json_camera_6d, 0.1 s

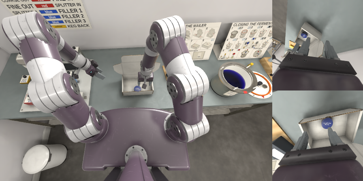R 59 -49 825, -1 41 91, -100 3 -2, 67. L -231 -107 762, 43 29 86, -48 -73 49, 50. Base. Head 0 66. Camera 865, 0 -40 -91
{"right": {"position": [0.059, -0.049, 0.825], "rotation": [0.040, 0.913, -0.406, -0.999, 0.034, -0.021], "gripper": 0.067}, "left": {"position": [-0.231, -0.107, 0.762], "rotation": [-0.768, 0.617, 0.170, -0.478, -0.730, 0.488], "gripper": 0.050}, "base": [0.000, 0.000, 0.000], "head": [-0.001, 1.153]}

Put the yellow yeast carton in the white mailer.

{"right": {"position": [0.123, -0.041, 0.821], "rotation": [0.013, 0.907, -0.420, -1.000, 0.013, -0.002], "gripper": 0.070}, "left": {"position": [-0.230, -0.107, 0.762], "rotation": [-0.769, 0.616, 0.168, -0.479, -0.731, 0.486], "gripper": 0.050}, "base": [0.000, 0.000, 0.000], "head": [-0.001, 1.152]}
